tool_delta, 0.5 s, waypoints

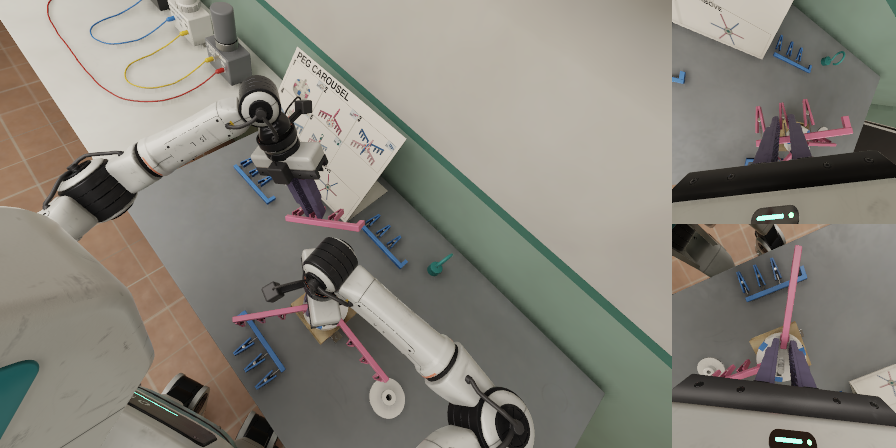R 46 688 185, -3 100 4, -19 -4 98, 19. L 40 591 361, 41 89 -19, 83 -45 -33, 16. Base. Camera 832, 13 86 49, 99 -14 0

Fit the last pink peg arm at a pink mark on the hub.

R492512429488490503506 L496508488498497497484 B500500500
